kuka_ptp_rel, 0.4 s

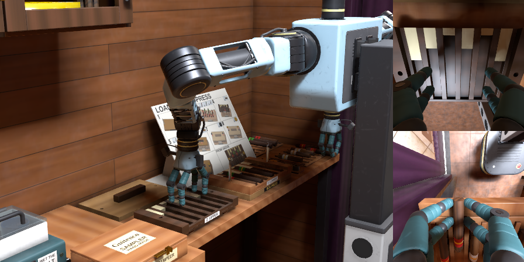R joints 32 101 -88 114 72 -36 -68, 231 -472 17, 0 0 -100, 1 100 0, 15, tips 19 -16 131, 19 16 131, -19 16 131, -19 -16 131. L joints 86 72 -125 123 -114 60 -31, 334 283 61, 0 0 -100, -1 -100 0, 86, tips 19 51 131, 19 -51 131, -19 -51 131, -19 52 131. Torso joints 865. Base. Camera -542 1417 617, 58 -78 -25, -80 -60 -1

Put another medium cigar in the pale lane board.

R: PTP_REL {A1 1.21, A2 4.11, A3 2.59, A4 6.50, A5 0.09, A6 -3.92, A7 2.03}
R: GRIP(0.3)
L: PTP_REL {A1 0.00, A2 0.05, A3 -0.01, A4 0.02, A5 -0.02, A6 -0.02, A7 -0.03}
